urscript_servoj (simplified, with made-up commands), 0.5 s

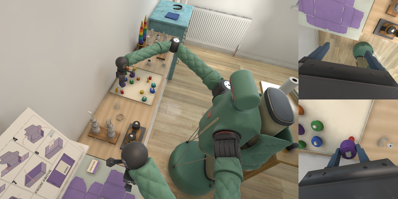R joints 101 40 -96 93 -82 90 -148, 840 -186 104, 0 0 -100, -35 94 0, 47. L joints 143 79 -109 113 113 -116 38, 544 524 349, 0 0 -100, 0 -100 0, 110. Torso joints 458. Base. Camera 502 732 1102, 7 -63 -77, -97 -23 10
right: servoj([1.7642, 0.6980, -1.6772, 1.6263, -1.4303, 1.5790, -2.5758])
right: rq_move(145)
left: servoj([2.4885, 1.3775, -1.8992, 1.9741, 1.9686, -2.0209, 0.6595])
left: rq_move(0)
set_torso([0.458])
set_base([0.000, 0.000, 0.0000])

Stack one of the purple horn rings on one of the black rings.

right: servoj([1.8432, 0.5868, -1.6881, 1.7710, -1.3426, 1.5574, -1.5638])
right: rq_move(168)
left: servoj([2.4885, 1.3758, -1.8991, 1.9742, 1.9693, -2.0206, 0.6609])
set_base([0.000, 0.000, -0.0003])
